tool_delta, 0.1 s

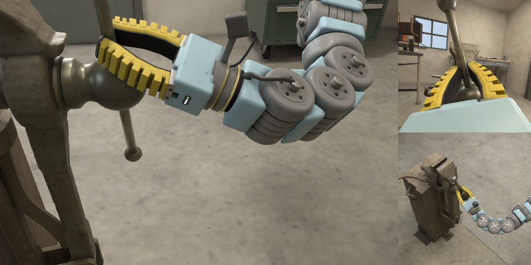R -107 172 407, -92 -38 7, 21 -33 92, 12. Base. Camera 977, 0 60 80, 100 0 0

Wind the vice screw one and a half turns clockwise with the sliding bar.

R491527510486485542492 B500500500
